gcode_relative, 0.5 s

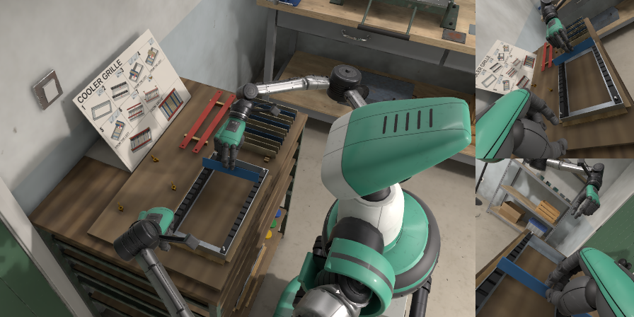R 462 -82 116, -4 35 -93, -1 94 35, 0, tips 15 41 124, 23 53 125, 6 53 125, -10 42 56, -22 42 51. L 471 257 200, 0 -6 -100, -33 94 -5, 12, tips 15 -28 124, 15 -66 126, 7 -44 74, -10 -40 66, -21 -39 60. Base. Camera 121 662 1080, 26 -60 -75, -91 -40 1

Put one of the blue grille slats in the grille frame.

T1 G91 G1 X-0.9 Y115.5 Z-9.3 A13.7 B1.6 C0.6 S0.0
T2 G91 G1 X0.0 Y0.0 Z0.0 A0.0 B0.0 C0.0 S12.3
